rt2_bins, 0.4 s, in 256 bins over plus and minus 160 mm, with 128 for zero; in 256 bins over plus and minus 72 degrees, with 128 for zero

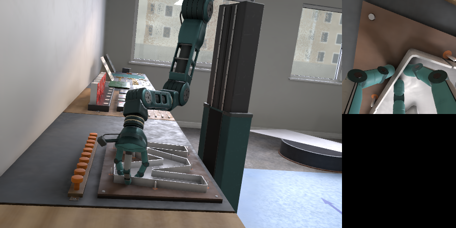R 390 305 33, -2 -1 -100, -43 -90 1, 19, tips 0 -17 152, 15 8 153, -17 10 153. Base. Camera 673 1214 422, -39 -90 -19, -92 38 11

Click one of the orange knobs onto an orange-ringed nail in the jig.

0 128 128 143 128 128 128 224 128 128 128 128 127 127 130 127 127 128 128 128
